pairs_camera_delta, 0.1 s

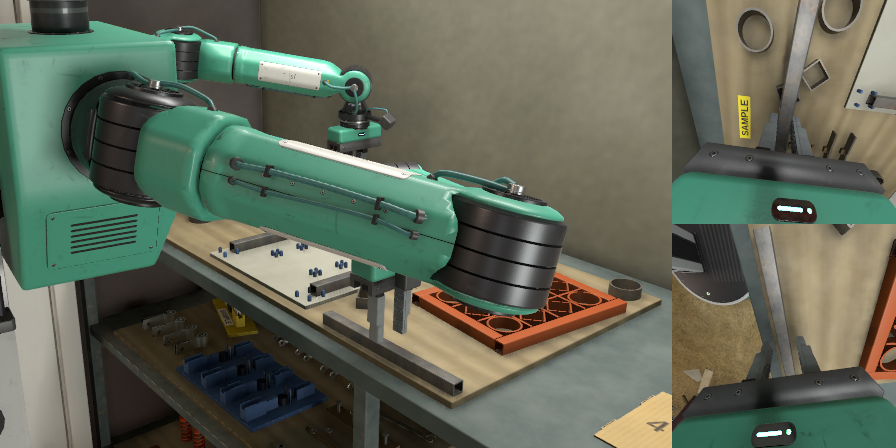R 75 150 1117, -2 94 33, 77 -20 61, 36. L 39 -94 1691, 0 94 34, -81 20 -55, 19. Base. Camera 1422, 1 -94 -33

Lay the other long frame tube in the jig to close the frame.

R: position x=+0 y=+12 z=+3 rotation rx=-0.1 ry=+0.0 rz=-0.1 | L: position x=-3 y=+14 z=-50 rotation rx=-0.5 ry=-0.8 rz=-0.1 grip=-19 | base forward=+0 left=+0 turn_left=+0.0
